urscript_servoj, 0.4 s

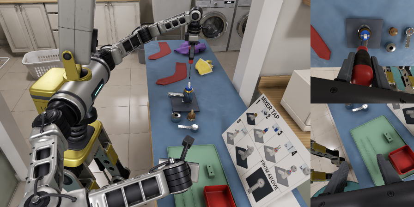R joints 102 65 -99 96 -45 70 -66, 448 -208 276, 0 71 -71, 100 0 1, 55. L joints 101 67 -76 71 86 -115 4, 444 492 328, 0 -1 -100, 1 -100 1, 29. Torso joints 452. Base. Camera 456 -670 882, -14 77 -62, 98 18 0
servoj([1.7841, 1.1399, -1.7236, 1.6793, -0.7796, 1.2238, -1.1577]) # right
rq_move(127) # right
servoj([1.7704, 1.1685, -1.3238, 1.2305, 1.5059, -1.9992, 0.0699]) # left
rq_move(188) # left
set_torso([0.452])
set_base([0.000, 0.000, 0.0000])

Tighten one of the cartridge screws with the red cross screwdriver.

servoj([1.7851, 1.1399, -1.7233, 1.6794, -0.7794, 1.2247, -1.1567]) # right
servoj([1.7822, 1.1580, -1.3223, 1.2178, 1.4999, -2.0134, 0.9447]) # left
rq_move(211) # left
